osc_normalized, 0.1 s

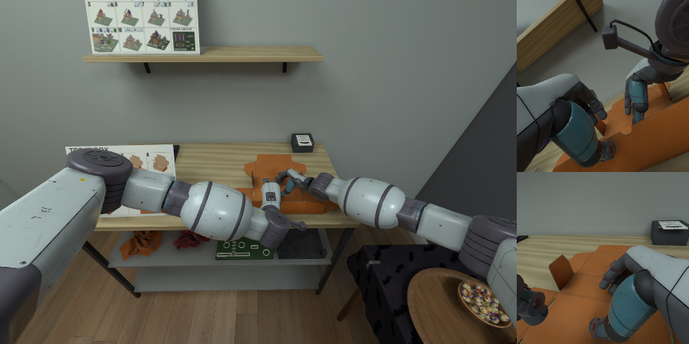R 805 -104 28, 12 60 -79, 99 -3 13, 56, tips 21 21 153, 30 98 155, 6 98 155. L 691 -56 88, 58 3 -81, -81 -5 -58, 43, tips 23 -29 153, 30 -92 155, 6 -92 155. Base. Camera 128 0 706, 76 -1 -65, -1 -100 0

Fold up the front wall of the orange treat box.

[0.003, -0.001, 0.003, 0.000, 0.000, 0.000, -0.21, 0.002, -0.011, -0.001, 0.000, 0.000, 0.000, 0.000, 0.000, 0.000, -0.114, 0.038, 0.001, -0.045, 0.015, 0.063, 0.26, -0.006, 0.008, 0.001, 0.000, 0.000, 0.000, 0.000, 0.000, 0.000, 0.000, 0.000, 0.000]
